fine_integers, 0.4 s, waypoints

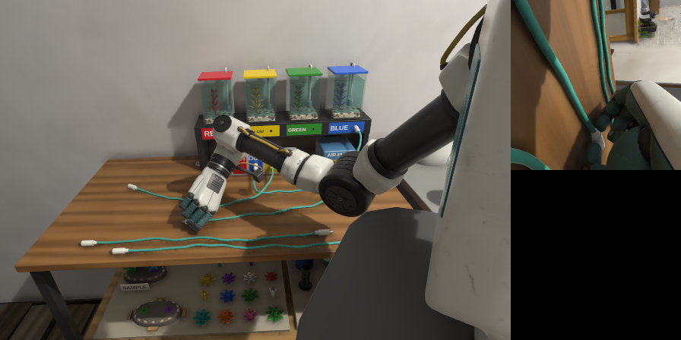R 554 -165 1, 54 39 -74, -58 81 0, 5, tips 17 32 106, 18 62 107, 6 44 74, -10 40 66, -22 39 59. Base. Camera 94 254 466, 47 -74 -48, -85 -52 -4
55400,-16513,99,-7470,23111,2839,530,1704,3230,10617,1813,6162,10721,619,4358,7400,-991,4021,6582,-2157,3928,5939,0,0,0

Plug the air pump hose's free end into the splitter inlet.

55339,-16603,-293,-7474,23150,2830,704,1691,2889,10628,1861,5669,10816,575,4321,7448,-995,3997,6567,-2135,3928,5949,0,-16,1
